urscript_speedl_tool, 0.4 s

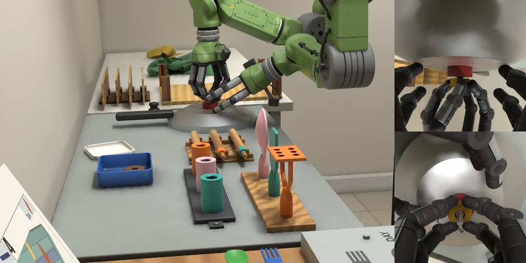R 21 363 1726, 0 100 1, -83 0 -56, 4, tips 19 -10 145, 18 10 144, -18 10 144, -18 -10 144. L 49 369 1716, -81 51 29, -34 0 -94, 98, tips 19 58 146, 18 -57 147, -18 -57 147, -18 57 147. Base. Camera 1236, -1 26 97, 100 4 0

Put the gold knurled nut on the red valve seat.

speedl(in_tool([0.000, 0.000, 0.000, 0.00, 0.00, 2.08]), a=5) # right
rq_move(255) # right
set_thumb([0.002, -0.008, 0.002]) # right
set_index([0.000, 0.009, 0.004]) # right
set_middle([0.000, 0.009, 0.003]) # right
set_ring([0.000, -0.009, 0.004]) # right
speedl(in_tool([0.000, 0.000, 0.000, 0.00, 0.00, 0.00]), a=5) # left
rq_move(54) # left
set_thumb([0.000, 0.000, 0.000]) # left
set_index([0.000, -0.003, -0.001]) # left
set_middle([0.000, 0.000, 0.000]) # left
set_ring([0.000, 0.000, 0.000]) # left
set_base([0.000, 0.000, 0.000])
